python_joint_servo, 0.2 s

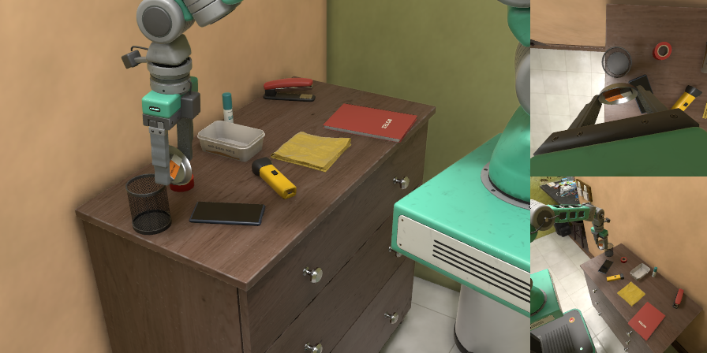R joints -28 25 31 64 -1 56 2, 565 278 861, 7 4 -100, 46 -89 -1, 77. Torso joints 486. Camera -249 813 1396, 64 -58 -51, -69 -72 -4
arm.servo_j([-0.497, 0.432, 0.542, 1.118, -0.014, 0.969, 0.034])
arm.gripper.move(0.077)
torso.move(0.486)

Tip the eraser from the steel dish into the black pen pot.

arm.servo_j([-0.473, 0.422, 0.582, 1.119, -0.031, 0.719, 0.053])
arm.gripper.move(0.067)
